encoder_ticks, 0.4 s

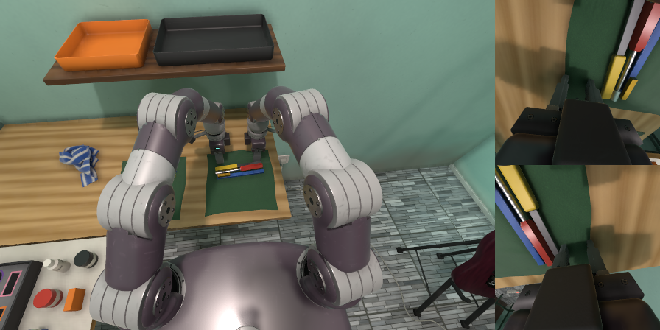R joints -12 36 35 65 0 43 -78, 521 -92 773, 1 0 -100, 100 0 1, 36. L joints -16 47 15 74 0 43 -73, 524 52 774, 0 0 -100, -100 0 0, 35. Torso joints 598. Base. Head -6 56. Camera 12 -7 1461, 55 -5 -83, -10 -100 0
1913,2460,2443,2788,2049,2543,1160,36,1861,2585,2224,2891,2048,2543,1212,35,598,0,0,2048,1984,2687

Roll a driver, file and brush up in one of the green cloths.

1913,2450,2452,2802,2050,2531,1160,33,1859,2576,2232,2905,2048,2530,1213,28,597,0,0,2048,1985,2686
